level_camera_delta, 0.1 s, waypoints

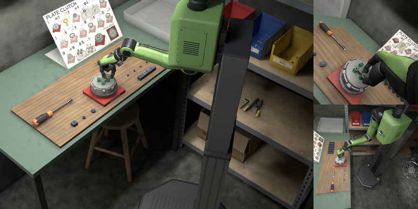R -183 1345 1608, 0 100 0, -91 0 42, 4, tips 9 34 125, 21 61 126, 7 44 77, -10 41 68. Base. Camera 2317, 3 69 73, 100 -4 0

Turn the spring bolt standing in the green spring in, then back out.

R500500500500500500496t497510500i504491499m500500499r500500499 B500500500
